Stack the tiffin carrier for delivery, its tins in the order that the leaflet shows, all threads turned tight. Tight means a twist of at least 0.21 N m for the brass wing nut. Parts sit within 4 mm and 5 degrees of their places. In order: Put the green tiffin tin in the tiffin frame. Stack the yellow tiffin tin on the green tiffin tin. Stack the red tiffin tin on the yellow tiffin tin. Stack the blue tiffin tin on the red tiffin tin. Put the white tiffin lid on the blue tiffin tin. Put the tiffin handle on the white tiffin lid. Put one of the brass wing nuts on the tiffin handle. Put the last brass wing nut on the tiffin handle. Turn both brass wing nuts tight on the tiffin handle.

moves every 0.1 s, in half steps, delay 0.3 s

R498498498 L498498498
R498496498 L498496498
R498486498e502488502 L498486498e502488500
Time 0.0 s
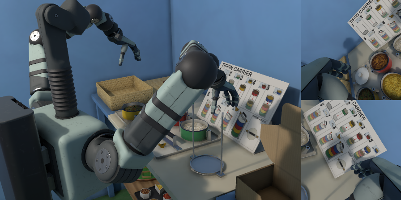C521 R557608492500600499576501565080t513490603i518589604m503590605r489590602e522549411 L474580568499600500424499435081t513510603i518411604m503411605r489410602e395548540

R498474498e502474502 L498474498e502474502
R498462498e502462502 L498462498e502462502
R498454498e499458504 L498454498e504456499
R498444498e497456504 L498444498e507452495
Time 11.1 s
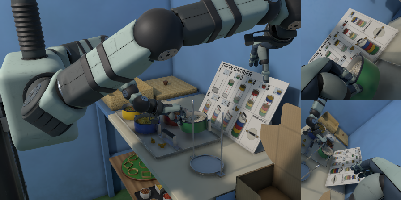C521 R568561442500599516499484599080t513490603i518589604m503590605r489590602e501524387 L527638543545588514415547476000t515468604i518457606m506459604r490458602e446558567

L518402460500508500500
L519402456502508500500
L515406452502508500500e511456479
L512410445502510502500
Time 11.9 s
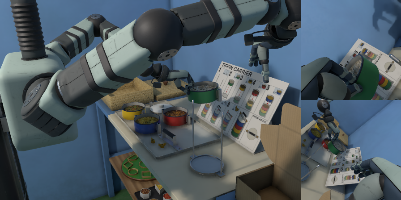C521 R568561441500599516499484599080t513490603i518589604m503590605r489590602e501524387 L533599524545589509412545488000t515468604i518457606m506459604r490458602e445537562

L486460407502518500500
L478478406500518500500e528482462
L472494415500516502500
L472504433502512502500
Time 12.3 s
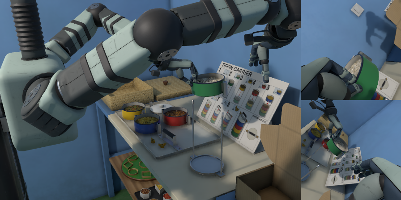C521 R568561441500599516499484599080t513490603i518589604m503590605r489590602e501524387 L533588506543590504410543499000t515468604i518457606m506459604r490458602e449527553

L477506454500508500500
L483502475500504498500
L491500493500502498500
hold
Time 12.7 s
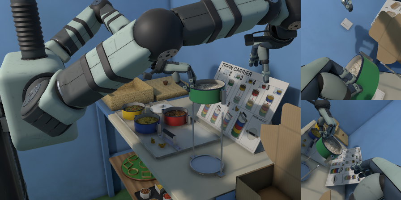C521 R568561441500599516499484599080t513490603i518589604m503590605r489590602e501524387 L528588490542591500409542507000t515468604i518457606m506459604r490458602e454525546

hold
hold
hold
L500504502504504501500
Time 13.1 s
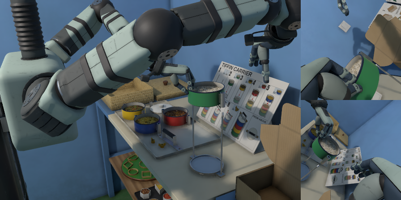C521 R568561441500599516499484599080t513490603i518589604m503590605r489590602e501524387 L527589489542591499410542508000t515468604i518457606m506459604r490458602e454525545

L501512504506506503500i497526485r500505497
L499510504504504501500
L498502502502502498500
L496496499
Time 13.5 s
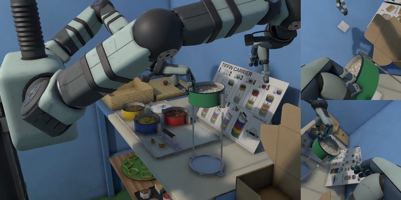C521 R568561441500599516499484599080t513490603i518589604m503590605r489590602e501524387 L528590490540591500409540511000t515468604i518457606m506459604r490458602e454526546

hold
hold
hold
L496498499500502500500
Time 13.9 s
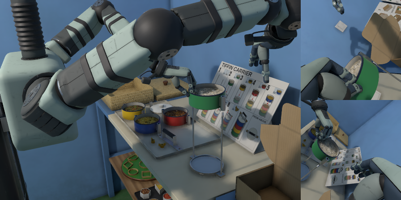C521 R568561441500599516499484599080t513490603i518589604m503590605r489590602e501524387 L528591490540592501409540512000t515468604i518456606m506459604r490458601e455526546

L496502499498502502500
L496506499498502502500
L496508501
L496508501
L496508501
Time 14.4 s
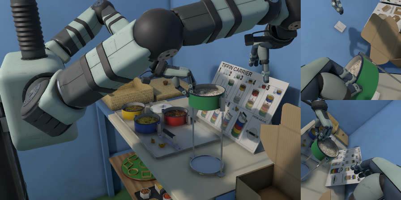C521 R568561441500599516499484599080t513490603i518589604m503590605r489590602e501524387 L528592490539592500409539513000t515468604i518456606m506459604r490458601e455527546

L496506499
hold
Lt502461474
hold
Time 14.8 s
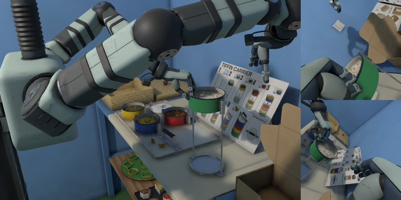C521 R568561441500599516499484599080t513490603i518589604m503590605r489590602e501524387 L528594490538592499408538513000t515468604i518456606m506459604r490458601e455528547

hold
hold
L498518502
L498540502
